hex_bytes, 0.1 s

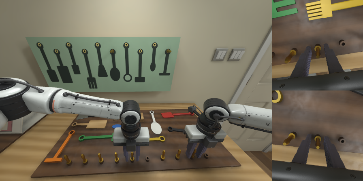R 262 450 239, 0 100 0, 100 0 1, 34. L -18 450 226, 0 100 0, 100 0 1, 34. Base. Head -1 27. Camera 491, 0 45 89, 100 0 0

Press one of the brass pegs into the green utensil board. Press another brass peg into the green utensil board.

7FF7FF805800800800FF9800800800800800800FF9800800800800800
